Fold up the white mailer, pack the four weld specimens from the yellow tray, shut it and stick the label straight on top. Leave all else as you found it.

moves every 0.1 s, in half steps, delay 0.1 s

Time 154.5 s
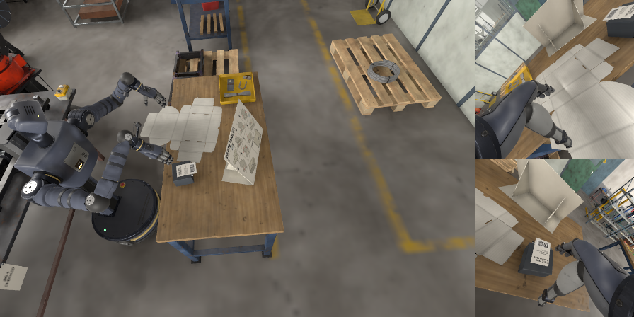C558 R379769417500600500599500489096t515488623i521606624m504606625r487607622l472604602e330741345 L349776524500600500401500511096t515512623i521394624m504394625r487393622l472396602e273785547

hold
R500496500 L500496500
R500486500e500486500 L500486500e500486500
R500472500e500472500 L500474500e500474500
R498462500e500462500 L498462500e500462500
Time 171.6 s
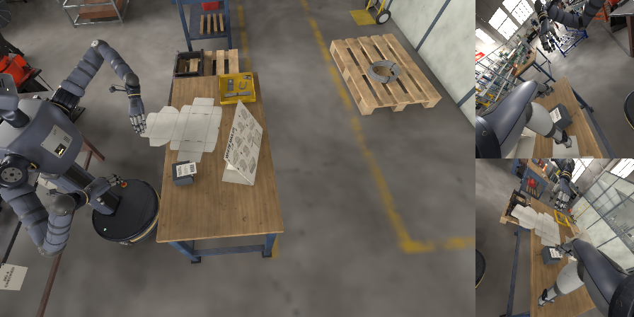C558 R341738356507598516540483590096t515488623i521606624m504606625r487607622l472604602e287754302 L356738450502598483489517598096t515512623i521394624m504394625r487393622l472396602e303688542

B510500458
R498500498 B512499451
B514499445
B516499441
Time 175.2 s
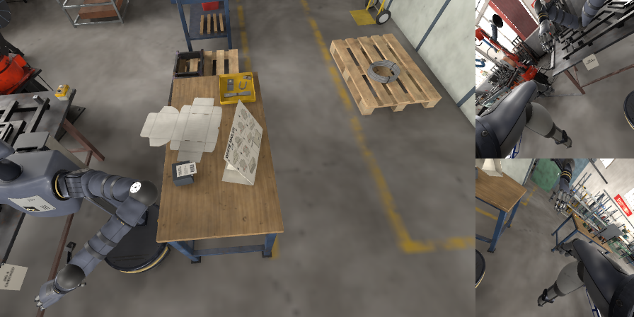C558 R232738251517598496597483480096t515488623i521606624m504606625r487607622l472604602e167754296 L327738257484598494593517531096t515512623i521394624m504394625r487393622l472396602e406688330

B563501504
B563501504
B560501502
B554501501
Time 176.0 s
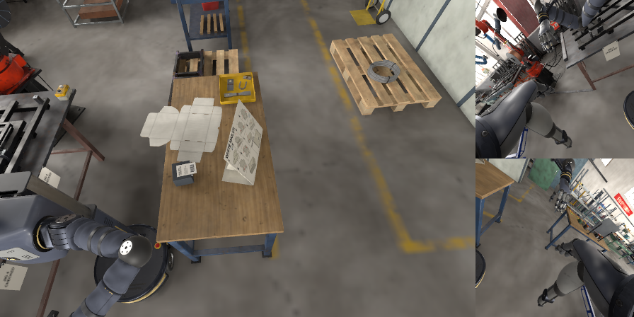C558 R237738203517598497597483481096t515488623i521606624m504606625r487607622l472604602e172754245 L332738210484599495593517532096t515512623i521394624m504394625r487393622l472396602e410688281

B504501500
B504501505
B508501512
B513501519
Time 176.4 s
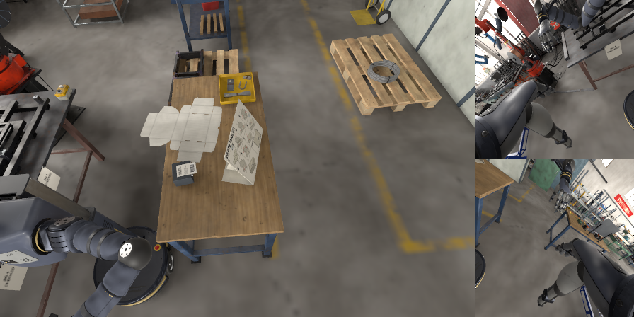C558 R238738201517598497597482483096t515488623i521606624m504606625r487607622l472604602e172754243 L333737210484598494593517533096t515512623i521394624m504394625r487393622l472396602e410688280

B518501526
L502502496 B523501532
R502500498 B527501538
R502498500 L502500502 B531502544
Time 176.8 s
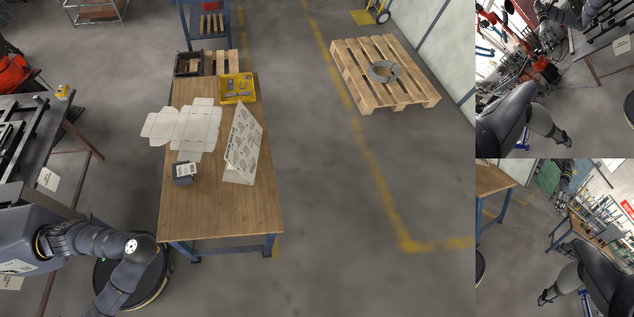C558 R252738187517598499598483493096t515488623i521606624m504606625r487607622l472604602e182754221 L345738205485598492589517543096t515512623i521394624m504394625r487393622l472396602e415688285

L502500500500498500500 B535502550
R504500498 B538502554
B541503559
R502500500500498500500 B544503565
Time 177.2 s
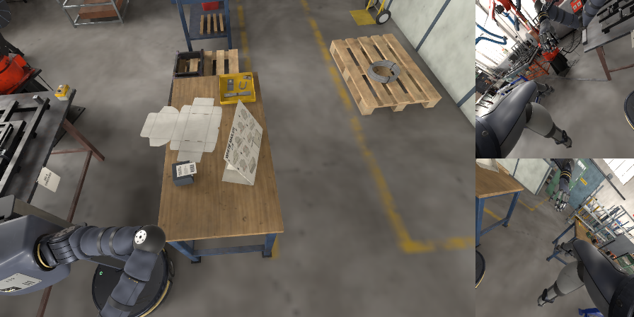C558 R277738168517598502598482510096t515488623i521606624m504606625r487607622l472604602e203754190 L366738202486599490579517558096t515512623i521394624m504394625r487393622l472396602e420688293

L504500502 B547503567
R502500500 B550503571
B552504575
B553504578
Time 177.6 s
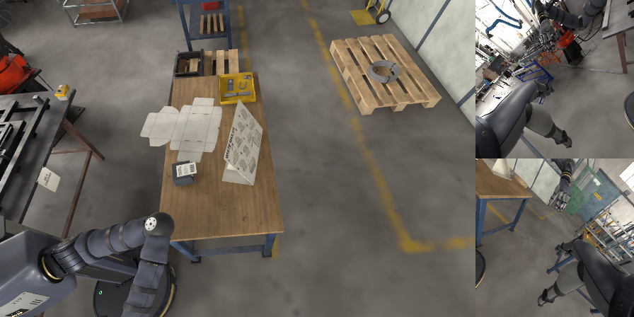C558 R308738153517598505594482529096t515488623i521606624m504606625r487607622l472604602e227754164 L389738203488599487567517572096t515512623i521394624m504394625r487393622l472396602e425688301

B554504579
B555505581
B556505583
B557505581
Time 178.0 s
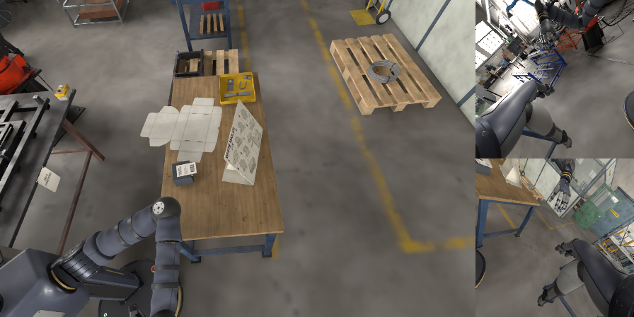C558 R359738141515598510582482554096t515488623i521606624m504606625r487607622l472604602e283754126 L422738213492599485544517588096t515512623i521394624m504394625r487393622l472396602e429688318

R502500502 B557505580
B556505581
B555505579
R500498504 B553505577
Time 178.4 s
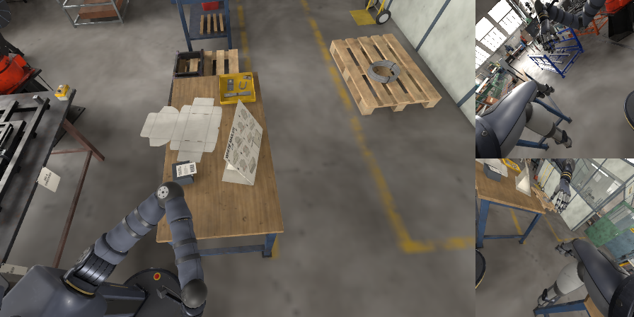C558 R400738142512598513568482571096t515488623i521606624m504606625r487607622l472604602e323754113 L446738226496599483523517596096t515512623i521394624m504394625r487393622l472396602e429688329

B552504575
B550504571
B548504568
B545504565
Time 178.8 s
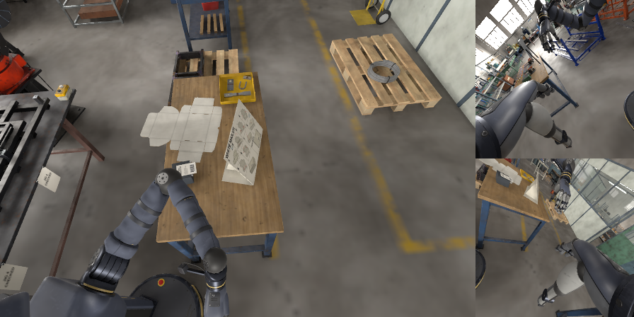C558 R446738156508598515547483587096t515488623i521606624m504606625r487607622l472604602e386754107 L469738248500599483497517598096t515512623i521394624m504394625r487393622l472396602e425688344

B542503559
B539503553
R496498500 B536503548
L498500498 B532502543
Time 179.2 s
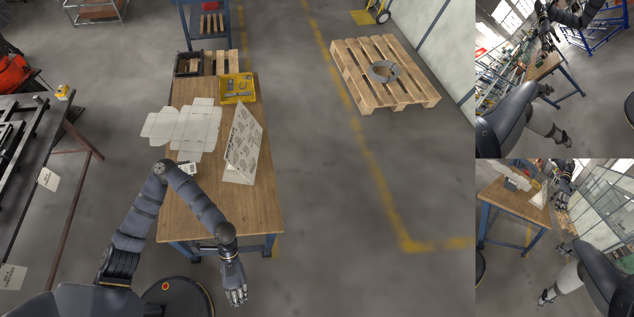C558 R476738172505598517530483594096t515488623i521606624m504606625r487607622l472604602e426754113 L480738267504598483479517596096t515512623i521394624m504394625r487393622l472396602e419688354

B528502535
B524501530
B520501524
R496500498 B515501518
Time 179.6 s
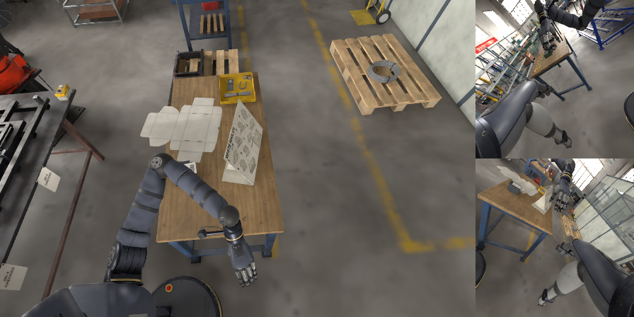C558 R492738184503598517520483597096t515488623i521606624m504606625r487607622l472604602e449754120 L486738279505598484469517593096t515512623i521394624m504394625r487393622l472396602e416688359

L498498498 B511501513
R496498496500502500500 L498498496500502500500 B507501508
hold
B503501501
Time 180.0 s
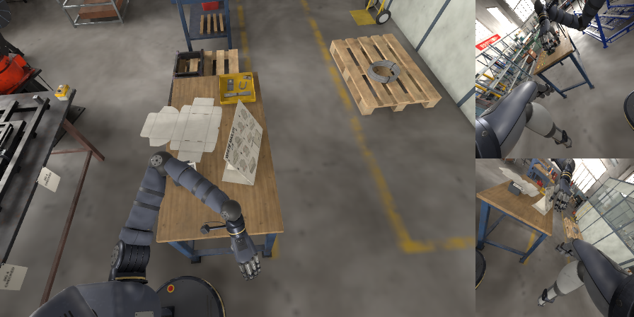C558 R496738187503599517518483597096t515488623i521606624m504606625r487607622l472604602e455754122 L489738282506598484467517593096t515512623i521394624m504394625r487393622l472396602e417688360

B509501502
B517501501
B524501497
B530500493
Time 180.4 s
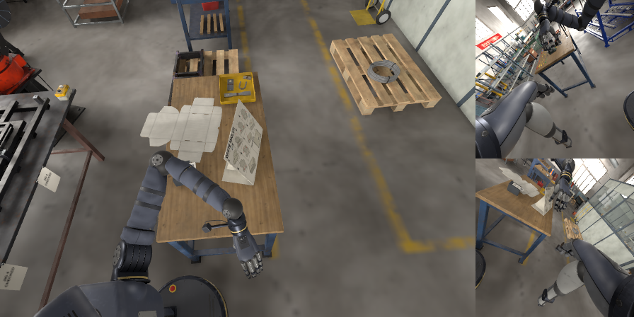C558 R501737189503598517516483597096t515488623i521606624m504606625r487607622l472604602e460754123 L492738284506598484466517592096t515512623i521394624m504394625r487393622l472396602e419688360

B535500489
B541499489
B547499490
B552499492
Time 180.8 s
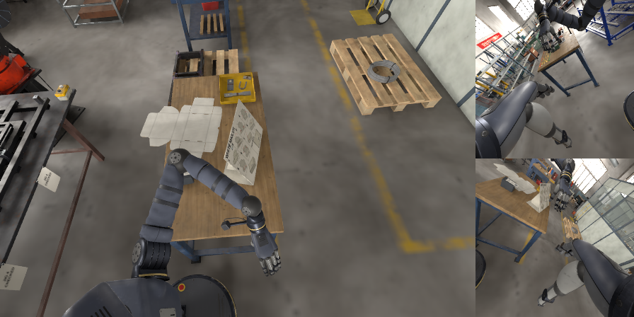C558 R520738191503598517517483597096t515488623i521606624m504606625r487607622l472604602e481754125 L511738286506598484466517592096t515512623i521394624m504394625r487393622l472396602e440688362

R506502503 B556499493
B560498493
B564498494
B567498497
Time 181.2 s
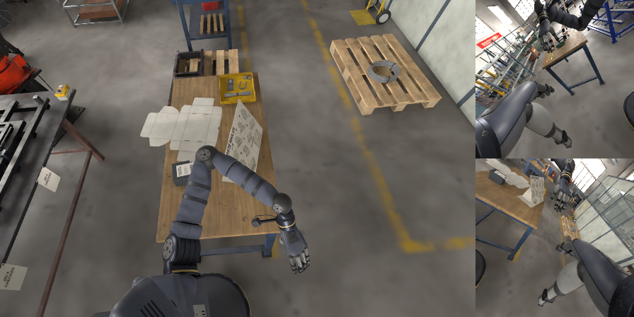C558 R547738193503599517517483597096t515488623i521606624m504606625r487607622l472604602e506754127 L539738287506598484467517593096t515512623i521394624m504394625r487393622l472396602e467688365

B569498499
L502500502 B570498499
B571498500
B572499502
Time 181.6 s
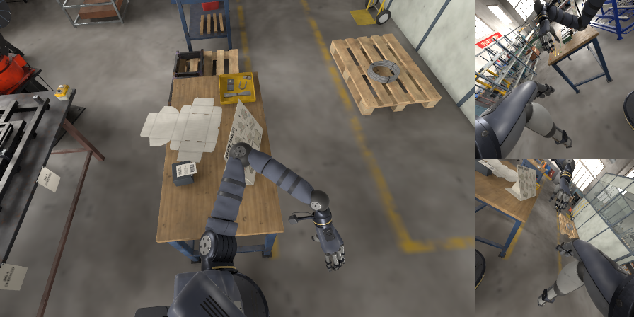C558 R578738194503599517518483597096t515488623i521606624m504606625r487607622l472604602e536754129 L570738289506598484467517593096t515512623i521394624m504394625r487393622l472396602e499688367

B571499503
B570499502
B569499502
B567499502
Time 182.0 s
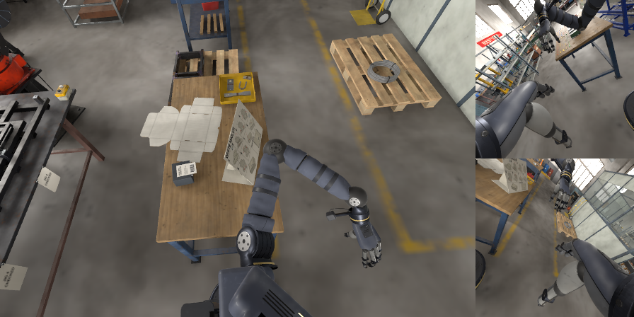C558 R609738197503599517518483597096t515488623i521606624m504606625r487607622l472604602e567754132 L601738292506598484467517593096t515512623i521394624m504394625r487393622l472396602e530688370

B564499502
B561499502
B557499503
B553499503
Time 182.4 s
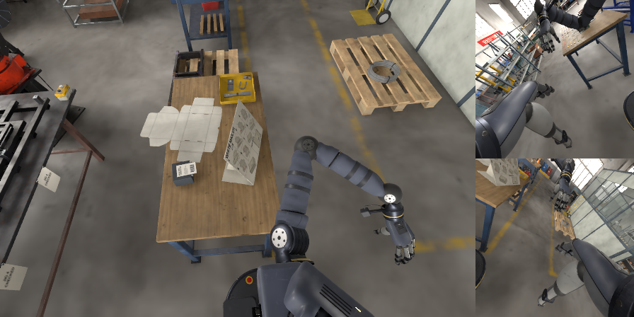C558 R636738199503599517518483597096t515488623i521606624m504606625r487607622l472604602e594754134 L628738294506598484467517593096t515512623i521394624m504394625r487393622l472396602e557688372

B548500502
B542500502
B536500501
B531500501
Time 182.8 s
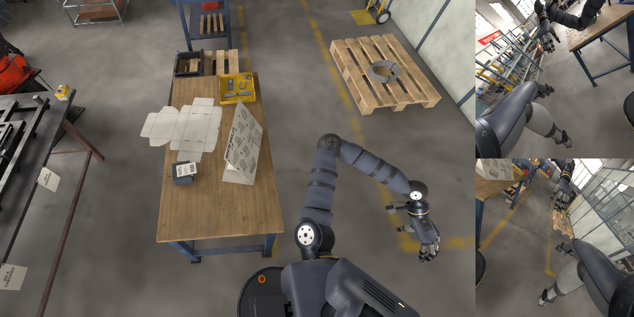C558 R655738201503599517518483597096t515488623i521606624m504606625r487607622l472604602e613754136 L647738296505598484467517593096t515512623i521394624m504394625r487393622l472396602e576688373

B525500501
B518500501
B511500500
B505500499
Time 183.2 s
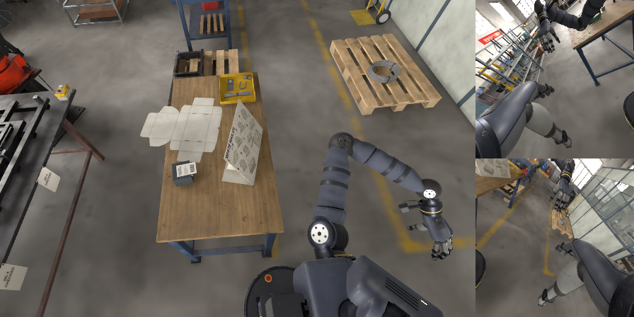C558 R664738202503599517518483597096t515488623i521606624m504606625r487607622l472604602e622754137 L656738297505598484467517593096t515512623i521394624m504394625r487393622l472396602e583688374

B503500501
B505500507
B510500514
B515500522
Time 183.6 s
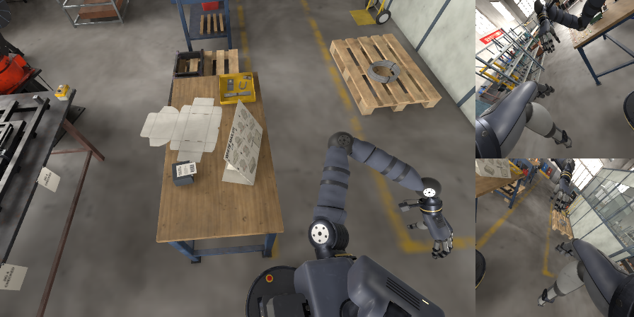C558 R666738205503598517515483597096t515488623i521606624m504606625r487607622l472604602e627754139 L656737299506598484465517592096t515512623i521394624m504394625r487393622l472396602e583688375

B520500530
L502502502 B524500537
R500500504 B529501543
B533501550
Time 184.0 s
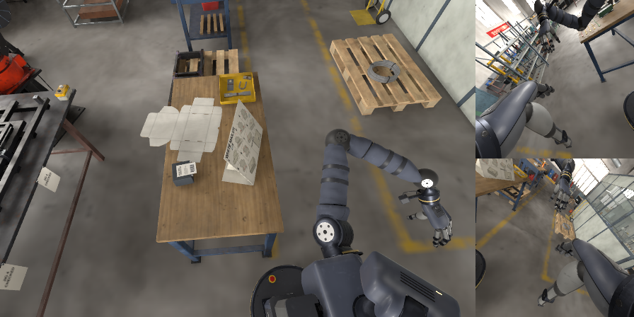C558 R680738218501598517506483598096t515488623i521606624m504606625r487607622l472604602e647754148 L660738311508598485456517588096t515512623i521394624m504394625r487393622l472396602e580688379

L502500504500498500500 B536502555
B539502561
R502500502500498500500 B543503565
B546503569
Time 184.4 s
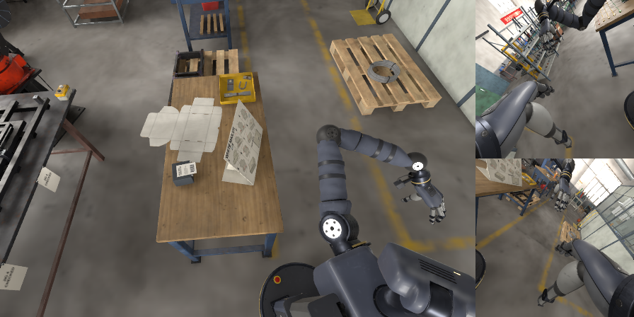C558 R699738244498598517488483598096t515488623i521606624m504606625r487607622l472604602e679754170 L663738333511599486440517578096t515512623i521394624m504394625r487393622l472396602e571688385

L500502502 B548504572
B551504575
B553504577
B555504579
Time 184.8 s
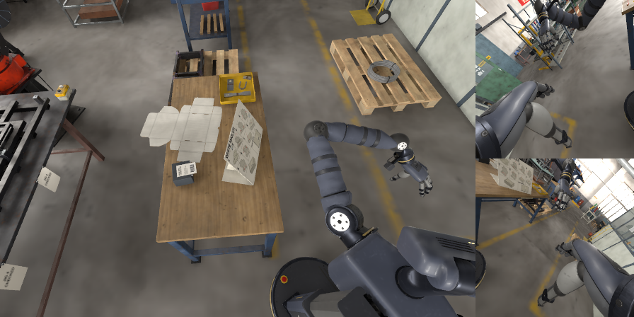C558 R716738282494598516465483592096t515488623i521606624m504606625r487607622l472604602e713754205 L661738360513599489424517563096t515512623i521394624m504394625r487393622l472396602e560688391

B556505582
B557505583
B557505582
B557505581
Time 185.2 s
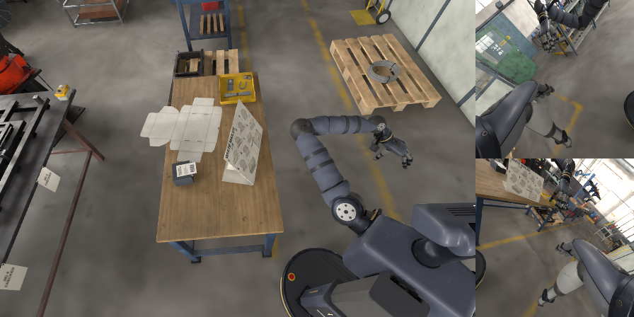C558 R724738323490598514446483582096t515488623i521606624m504606625r487607622l472604602e736754241 L653738386515599492412517544096t515512623i521394624m504394625r487393622l472396602e549688393

B557505582
B556505580
B555505579
B554505576
